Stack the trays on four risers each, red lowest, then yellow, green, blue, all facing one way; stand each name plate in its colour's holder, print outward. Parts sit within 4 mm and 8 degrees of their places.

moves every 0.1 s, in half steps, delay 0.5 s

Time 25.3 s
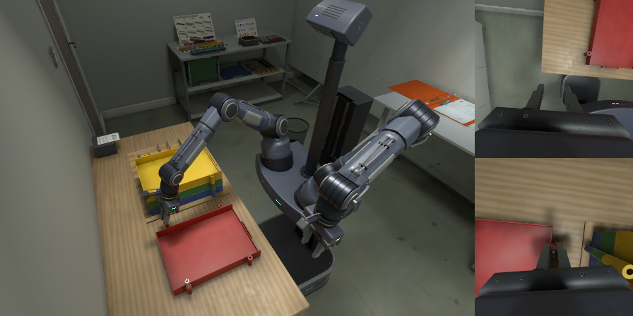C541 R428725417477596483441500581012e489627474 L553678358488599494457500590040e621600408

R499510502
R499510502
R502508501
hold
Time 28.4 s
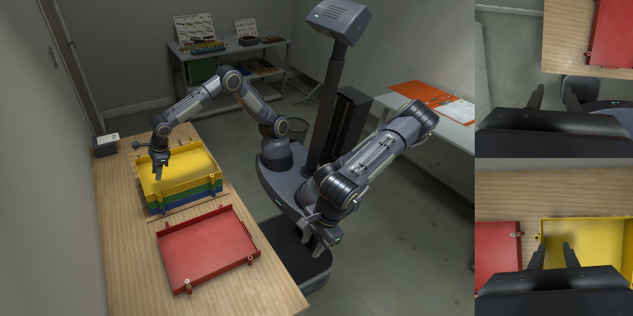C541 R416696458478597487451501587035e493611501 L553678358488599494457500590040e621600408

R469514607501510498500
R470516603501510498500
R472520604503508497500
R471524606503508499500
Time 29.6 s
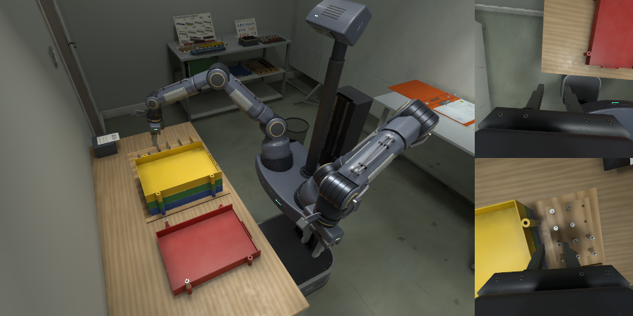C541 R396707525482598493469501595035e480622526 L553678358487599494457500590040e621600408

R491550538
R497528516
R500508504502502501500
hold
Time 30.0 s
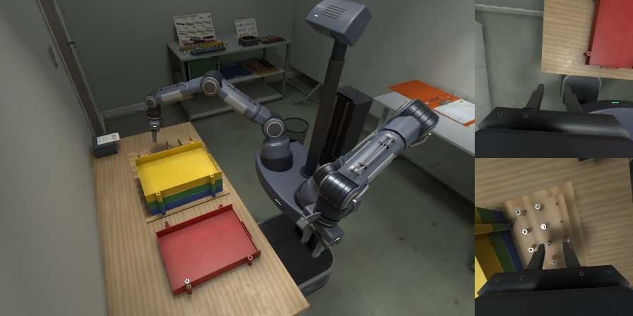C541 R390718545483598495475500597035e473634533 L553678358487599494457500590040e621600408

R503498499
hold
hold
R503498499
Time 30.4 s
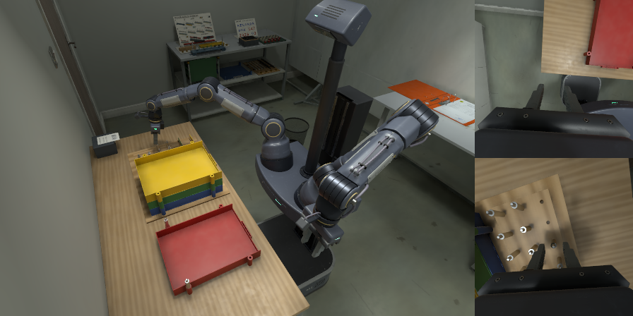C541 R389725550483598496476500597035e470640535 L553678358488599494457500590040e621600408

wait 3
R501520498
R501542498
R503554499
R502546501
R502528501
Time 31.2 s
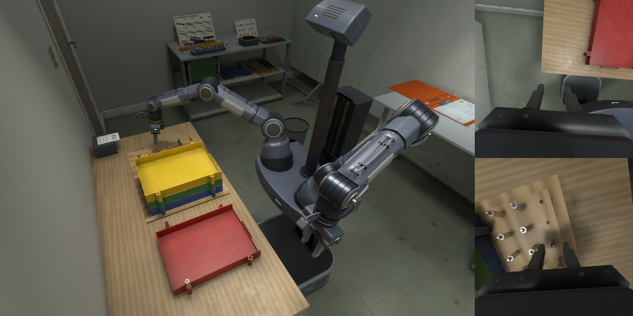C541 R389725550483599496476500597035e470640535 L553678358488599494457500590040e621600408

R502510501
hold
R503498499
R503498499500500500464
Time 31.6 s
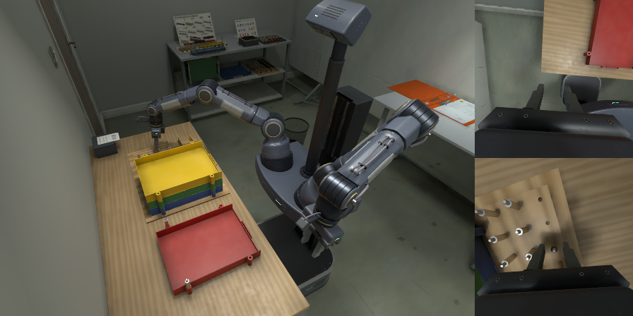C541 R389734549483599496476500597035e468644536 L553678358488599494457500590040e621600408

hold
hold
hold
hold
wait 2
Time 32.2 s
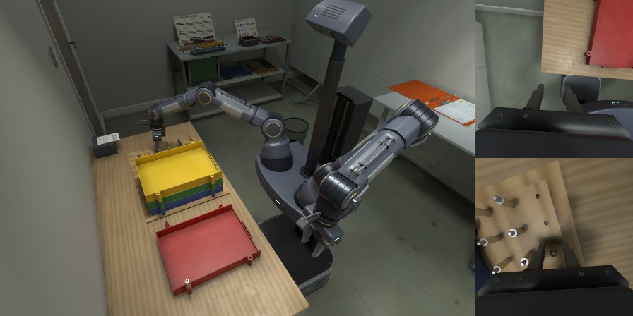C541 R389737549483599496476500597035e468645536 L553678358488599494457500590040e621600408

hold
hold
hold
R500494500
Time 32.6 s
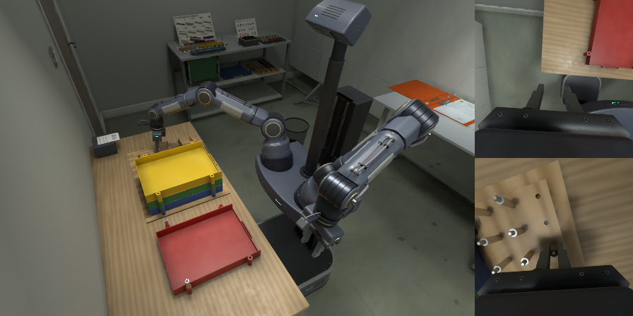C541 R389737549483599496476500597013e468645536 L553678358488599494457500590040e621600408

R503474499
R503448497
R510418487500498500500
R521402474500496500500
R535400457500494500500
R546414442500494500500
R554428430500492500500
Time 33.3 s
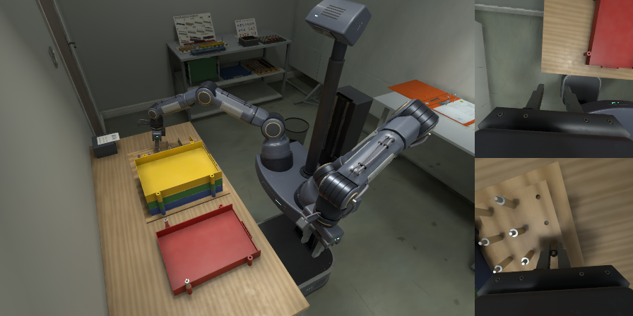C541 R389733549483599496476500597012e469642535 L553678358488599494457500590040e621600408

R558440421498492499500
R563452415499490497500
R567462412501490498500e554444469
R568470410500490500500
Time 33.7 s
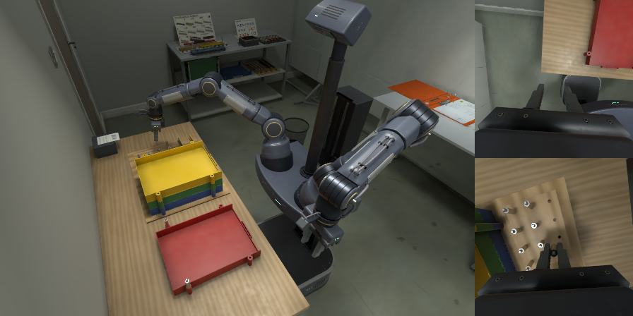C541 R394714543483598496473500596012e478626532 L553678358488599494457500590040e621600408

R568476408500490500500
R568482408500490500500
R568486408498490499500
R570490409498490499500
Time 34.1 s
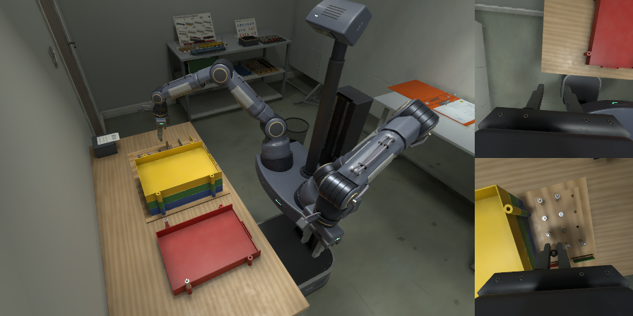C541 R406702526484598494467500594012e490612526 L553678358488599494457500590040e621600408

R568494410500490500500
R568496408501490498500
R570498404501490498500
R568502408500490500500
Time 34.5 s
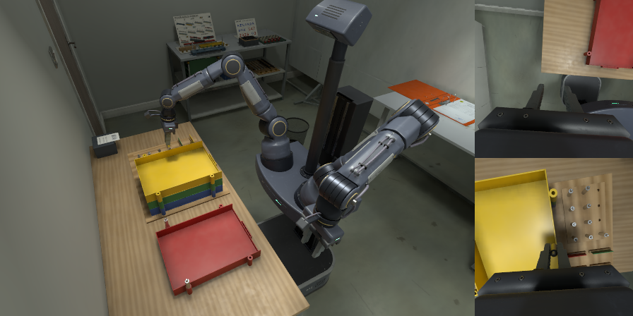C541 R421698506483598493460499592012e500604523 L553678358488599494457500590040e621600408

R570504409498488499500
R571506407498488499500
R571506407498490499500
R572508405500490500500
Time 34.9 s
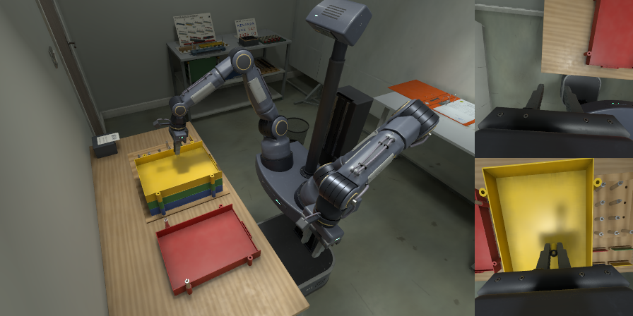C541 R435697486485599493454499589012e506600520 L553678358488599494457500590040e621600408

R571510407500490500500
R568514408500490500500
R568514410498490499500
R567514412498490499500
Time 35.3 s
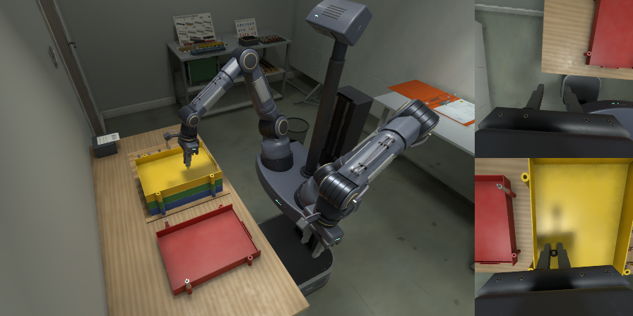C541 R450698467485599491447500585012e509599514 L553678358488599494457500590040e621600408

R568516410500488500500
R568518408499488502500
R570520409497490501500
R567522412498490499500
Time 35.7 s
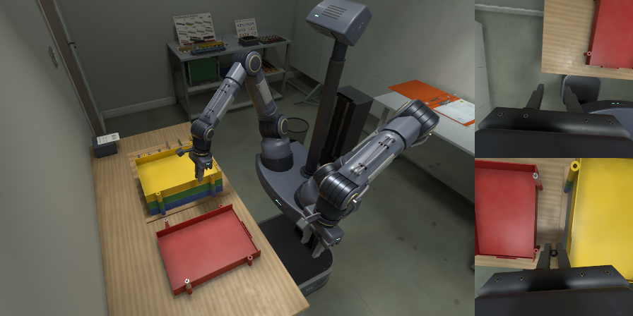C541 R464701447486599490441499581012e511599504 L553678358488599494457500590040e621600408

R566524414500490500500
R567526412500490500500
R567526412498490499500
R567530412498490499500
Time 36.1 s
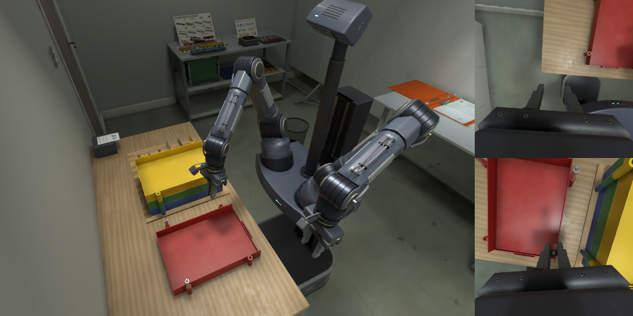C541 R479705427486598489434499576012e513602490 L553678358488599494457500590040e621600408

R569534413498490499500
R564538417500490500500
R561542420497490501500
R549544437497492501500
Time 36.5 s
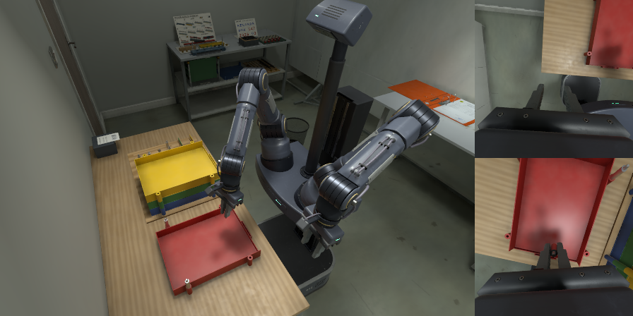C541 R493710408488599489429499571012e517607474 L553678358488599494457500590040e621600408

R532540460
R515526481
hold
R501498503500498500500
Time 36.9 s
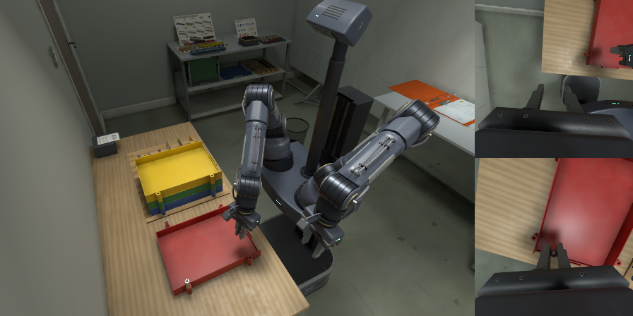C541 R507718389489599488424500565012e523617459 L553678358487599494457500590040e621600408

hold
hold
hold
hold
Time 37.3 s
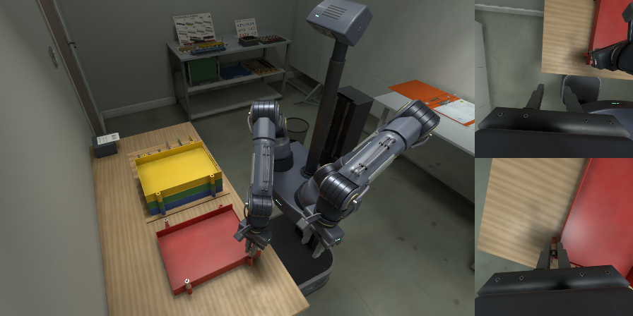C541 R513726381489598487423500564012e525622453 L553678358487599494457500590040e621600408

R498498504
R498498505
hold
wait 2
R502500501
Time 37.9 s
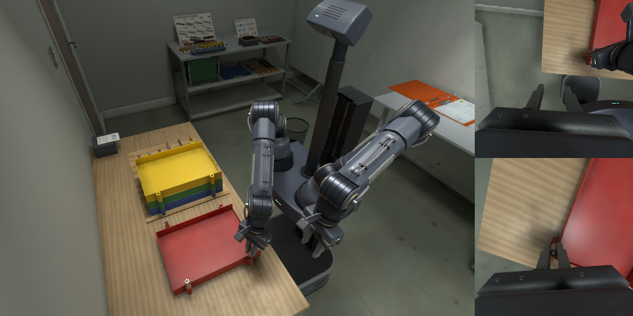C541 R513725381489599487422500563012e525622453 L553678358487599494457500590040e621600408

R502504501
R502508501
R501510503
R501510503
R501510503
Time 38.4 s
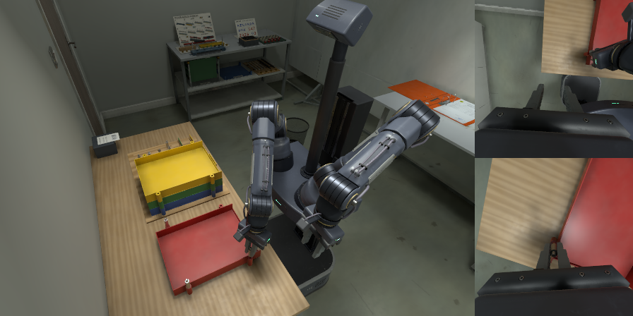C541 R512726382489598487422500563012e525622453 L553678358487599494457500590040e621600408

R501510503
R501510503
R501508503
hold
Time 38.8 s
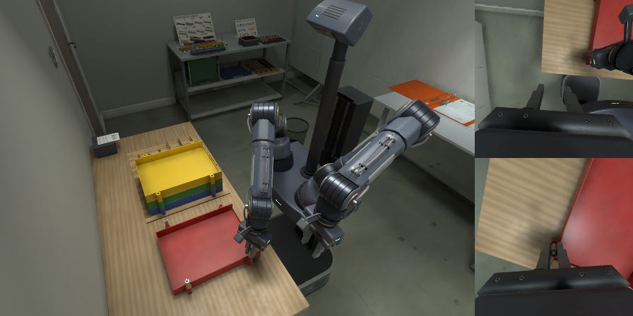C541 R513728382489599487422500563012e525623452 L553678358487599494457500590040e621600408

hold
R499500502500500500523
hold
hold
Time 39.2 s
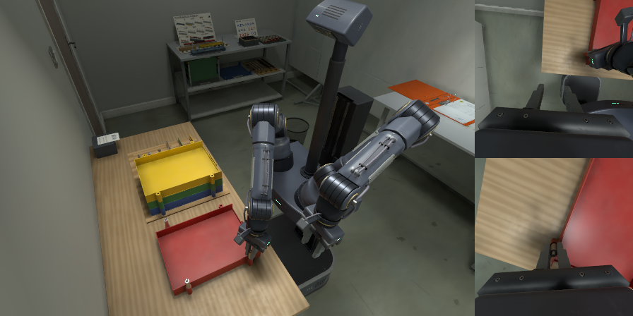C541 R513730382489598487422500563012e525624451 L553678358487599494457500590040e621600408

R501500503
hold
hold
hold
hold
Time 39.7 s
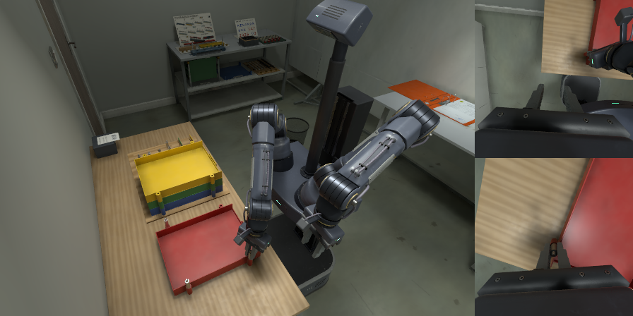C541 R513730382489599487422500563012e525624451 L553678358487599494457500590040e621600408

R501482503
R501456503
R497432507
R490424517500502500500
R477426540500504500500
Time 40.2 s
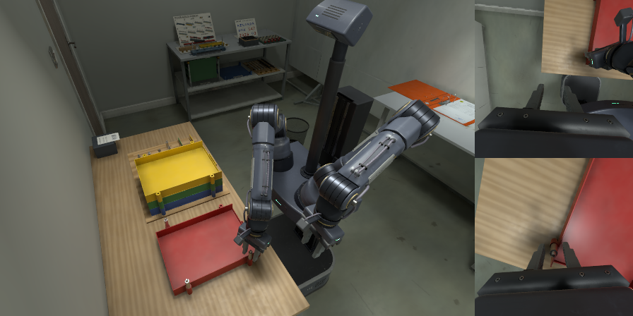C541 R513730382489599487422500563035e525624451 L553678358487599494457500590040e621600408

R460436568500508500500
R448452586500510500500
R442462594500510500500
R443470595500510500500
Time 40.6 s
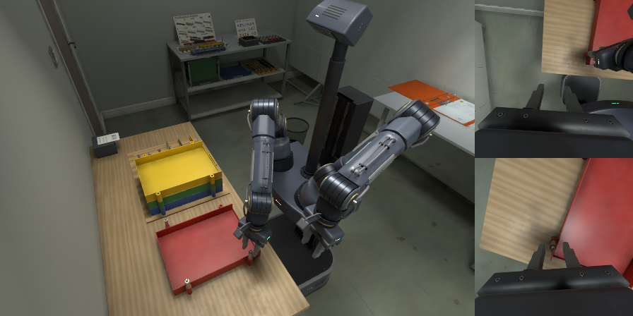C541 R512719383489598487423500563035e525618457 L553678358487599494457500590040e621600408

R440474598500510500500
R440478598500510500500
R441482596500510500500
R440484598502510501500
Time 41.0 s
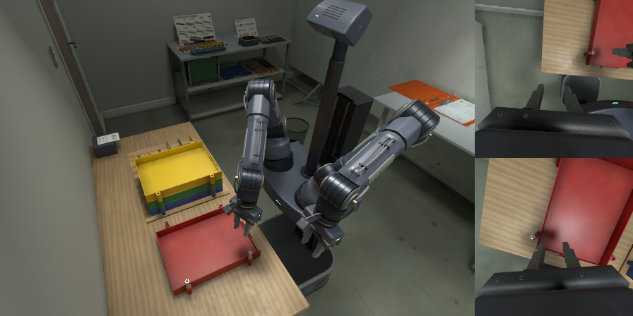C541 R501708399488598487427500568035e521608472 L553678358487599494457500590040e621600408

R439486600502510501500
R442486599500510500500
R442488599500510500500
R440492598502512501500
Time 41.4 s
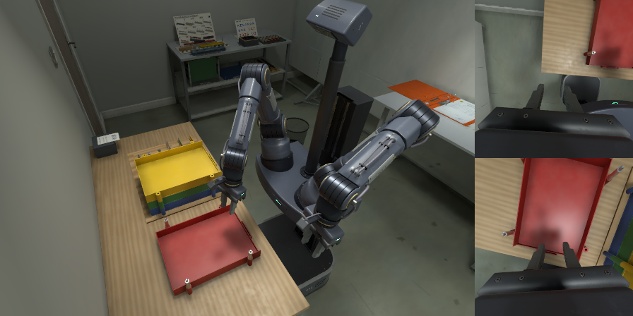C541 R489703419487598487432501573035e516601488 L553678358487599494457500590040e621600408

R440494598502512501500
R440494598500510500500
R440494598500510500500
R440496598500510500500
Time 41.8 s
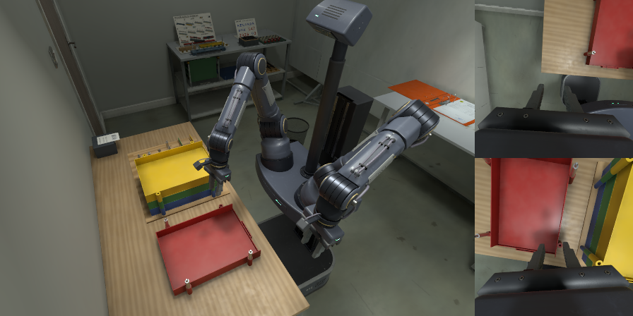C541 R476700439486598488437500578035e514598503 L553678358487599494457500590040e621600408

R439498600500512500500
R439500600500510500500
R439500600502510501500
R440502598502510501500
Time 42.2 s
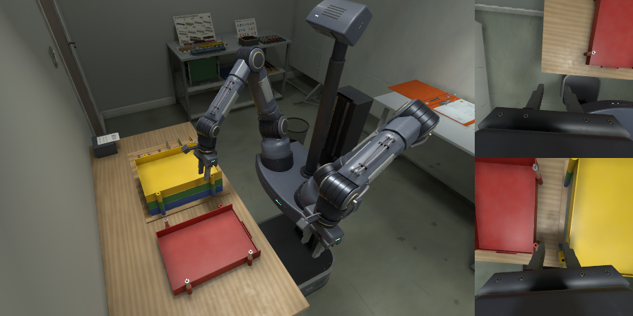C541 R462699460486598490443500582035e513597515 L553678358487599494457500590040e621600408

R442504594500510500500
R443506597500510500500
R441508601500512500500
R440510598502512501500
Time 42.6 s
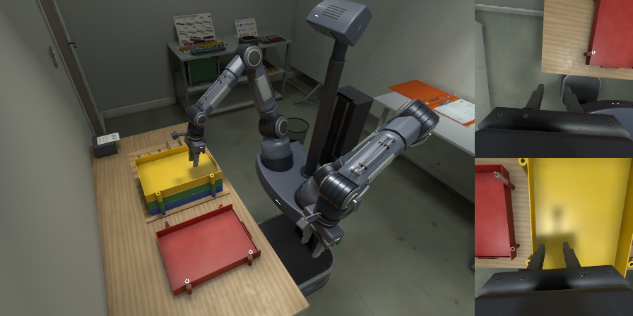C541 R449699481485598491450500587035e512598522 L553678358487599494457500590040e621600408

R442510594502510501500
R441512596499510502500
R440516598499510502500
R441520596502510501500
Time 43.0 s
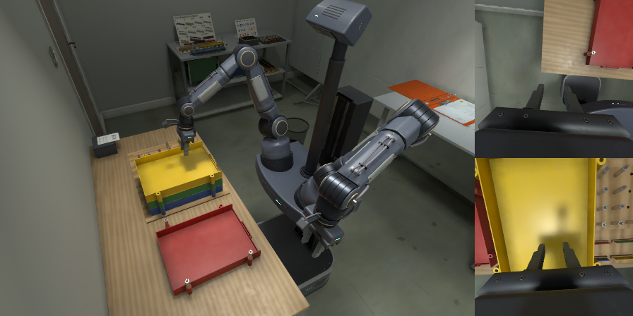C541 R436701501485599492457501590035e508601526 L553678358487599494457500590040e621600408

R442522594502510501500
R443526595500510500500
R444532593499510502500
R447542588499510502500
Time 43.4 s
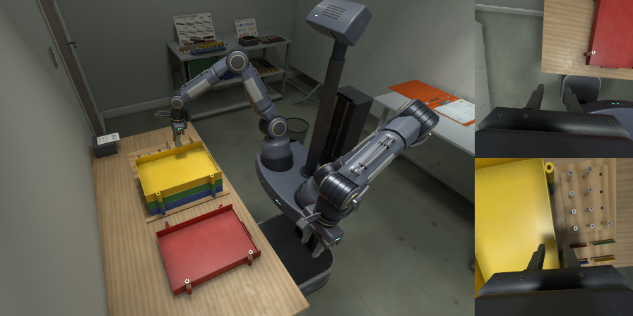C541 R423704521484598493464501593035e499605529 L553678358487599494457500590040e621600408

R449556582502510501500
R462560564502508501500
R476560542
R488546521
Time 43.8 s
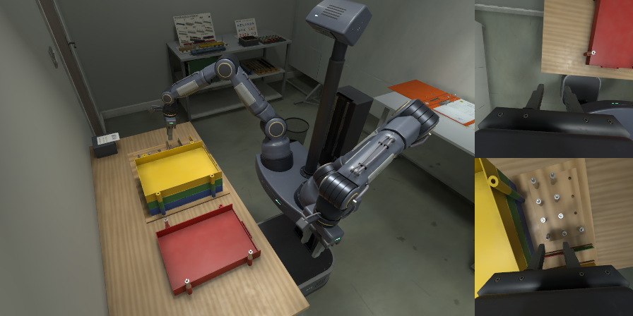C541 R410710541484599495470500596035e488615533 L553678358487599494457500590040e621600408

hold
hold
hold
hold
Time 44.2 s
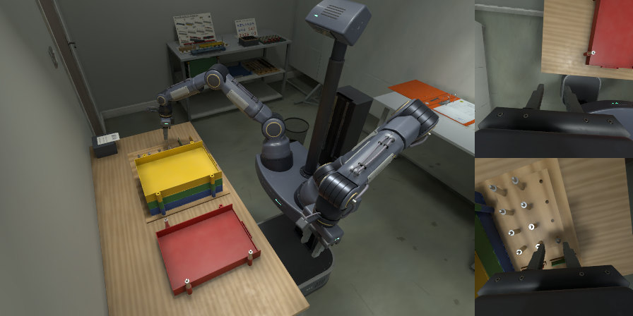C541 R402722555484599496476500597035e478628538 L553678358488599494457500590040e621600408

hold
R503498497
hold
hold
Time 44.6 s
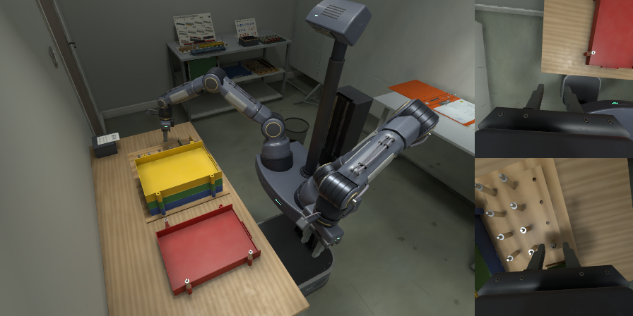C541 R401725556483599496476500597035e477630538 L553678358488599494457500590040e621600408

hold
R501522498e490512493
R501544498
R501554498
R501546503
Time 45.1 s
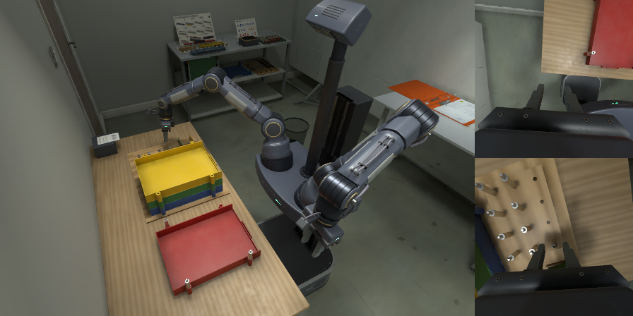C541 R401725555483599496476500597035e477630538 L553678358488599494457500590040e621600408

R504528502
hold
hold
hold
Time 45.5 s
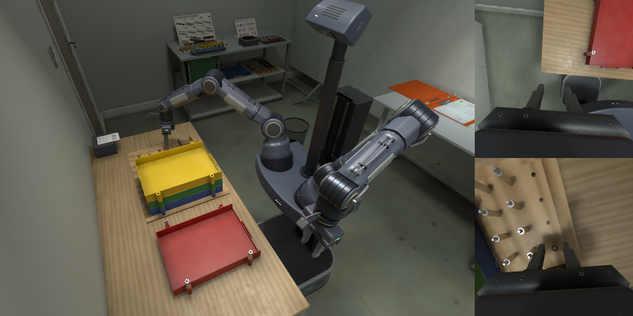C541 R401733555483599496476500597035e474633537 L553678358488599494457500590040e621600408

hold
R500498500500500500464
hold
hold
R503498499
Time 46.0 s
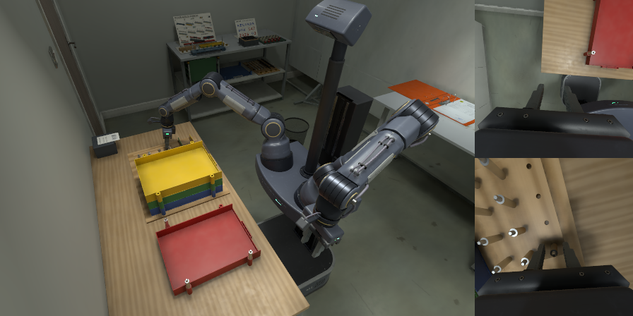C541 R401736555483599496476500597035e473635538 L553678358488599494457500590040e621600408

hold
hold
hold
hold
R502494501
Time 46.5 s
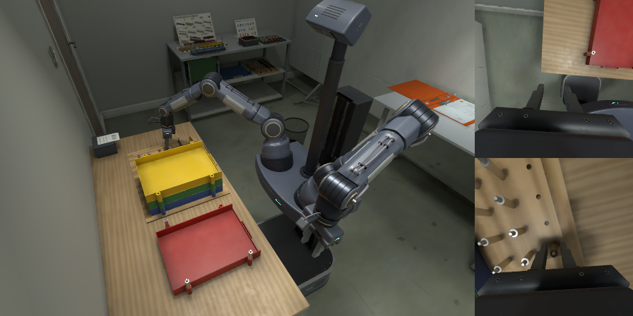C541 R401736555483599496476500597013e473635538 L553678358488599494457500590040e621600408

R502476501
R503452497
R513426486
R524408471500496500500
R534408454500494500500
R544418441500492500500
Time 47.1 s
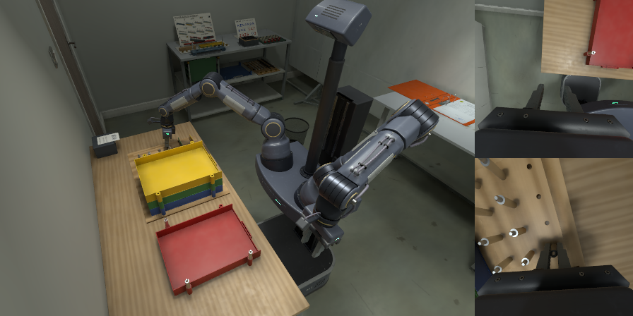C541 R401736555483599496476500597012e474634538 L553678358488599494457500590040e621600408

R551428431500492500500
R555438428498490499500
R558446421498490499500
R559454419501490498500
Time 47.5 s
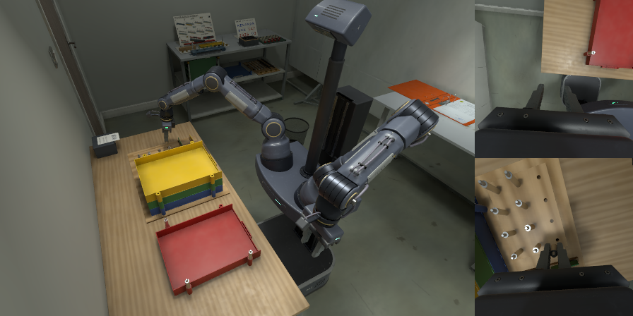C541 R404720551483598496474500597012e482622535 L553678358488599494457500590040e621600408

R561458416501490498500
R562462416498490499500
R562468416498488499500
R563472415500488500500
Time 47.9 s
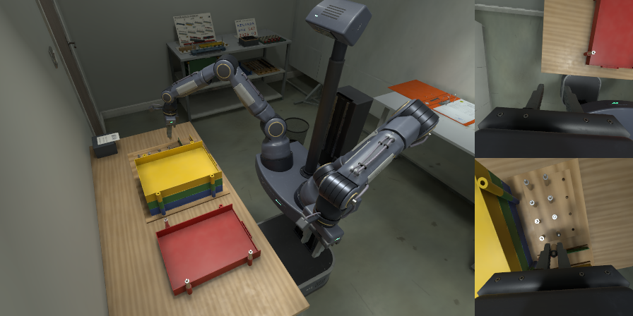C541 R415706537483598494468500595012e495609531 L553678358488599494457500590040e621600408

R563476415500490500500
R563480415498490499500
R567484412499488497500
R568488410501488498500
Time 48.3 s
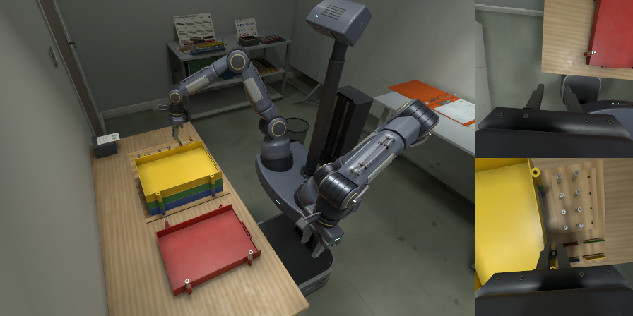C541 R428697519484598493461500592012e507601530 L553678358488599494457500590040e621600408

R565494411500488500500
R564498413500488500500
R564504413498488499500
R565510411498488499500
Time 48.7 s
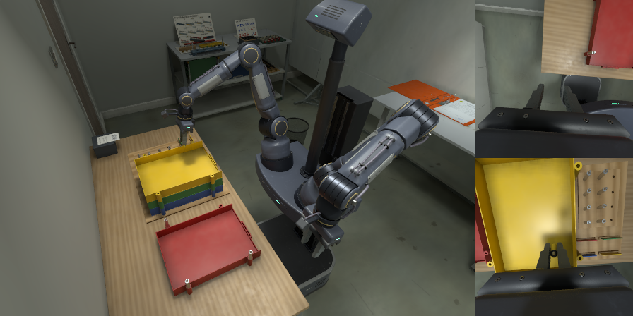C541 R441693500484598492454500589012e516598530 L553678358488599494457500590040e621600408

R564516413500490500500
R562524416500490500500
R562534416498488499500
R562542418498488499500
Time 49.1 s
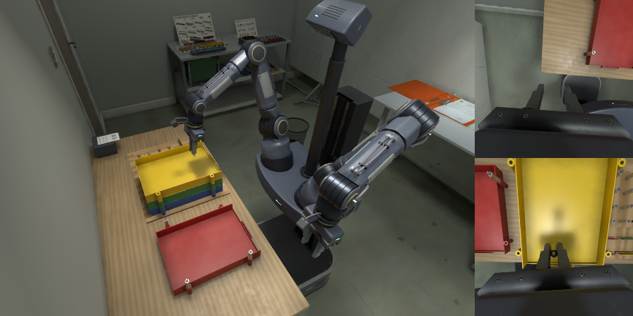C541 R455692481485599491446499584012e518597528 L553678358488599494457500590040e621600408

R556554426500490500500
R550568435500492500500e485510418
R539582448498494499500
R529588460497494501500
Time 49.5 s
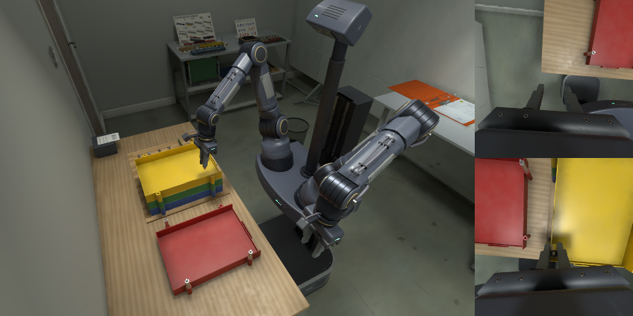C541 R468696463486599490440500580012e516597520 L553678358488599494457500590040e621600408

R516578479
R510564492
R504534500
R501512503500500500500
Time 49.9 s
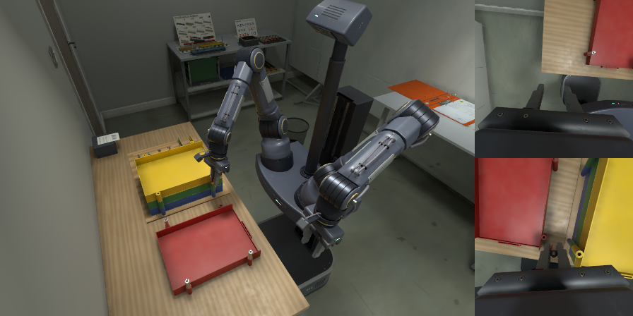C541 R479709447487599489434500575012e512599503 L553678358488599494457500590040e621600408

hold
hold
hold
hold
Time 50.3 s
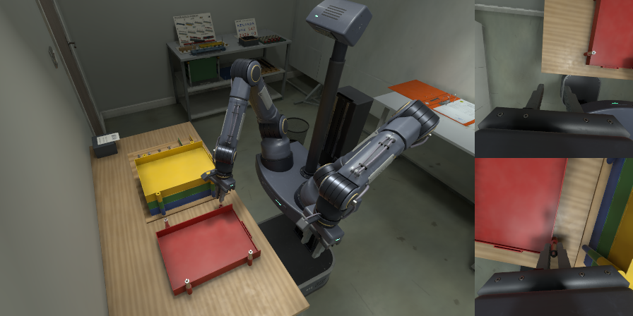C541 R483725443487598488433500574012e509603491 L553678358487599494457500590040e621600408

R501498503
R500498504
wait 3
R502500501
R502504501
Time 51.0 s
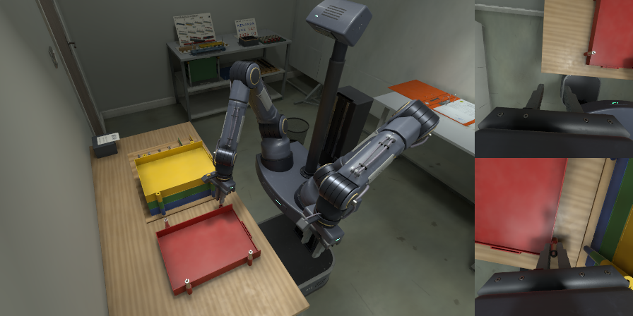C541 R482725443487598488433500574012e508604491 L553678358488599494457500590040e621600408

R502508501
R501510503
R501510503
R501510503
R501510503
R501512503
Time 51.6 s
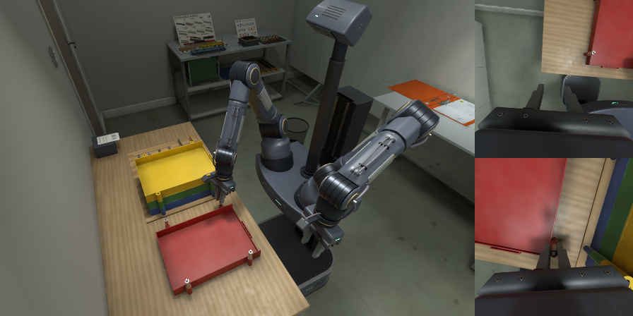C541 R482726443487598488433500574012e508604490 L553678358488599494457500590040e621600408

R501508503
hold
hold
R501500503500500500527
